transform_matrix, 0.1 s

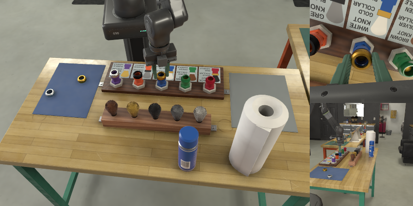R 481 114 853, 0 0 -100, -16 99 0, 35. Camera 1212 88 1566, -64 -1 -77, 6 100 -6
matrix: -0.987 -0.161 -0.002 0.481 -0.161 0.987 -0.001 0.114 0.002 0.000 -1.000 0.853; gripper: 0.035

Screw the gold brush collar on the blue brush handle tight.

matrix: -0.999 0.039 -0.003 0.481 0.039 0.999 -0.001 0.114 0.003 -0.001 -1.000 0.852; gripper: 0.027
